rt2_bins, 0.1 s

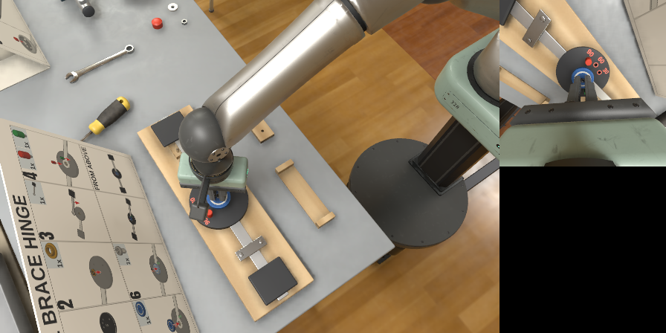R 677 -124 61, 0 0 -100, 78 -63 0, 8. Camera 790 146 791, -24 -35 -90, -83 56 1

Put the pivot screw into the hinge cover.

0 128 128 128 128 128 88 255
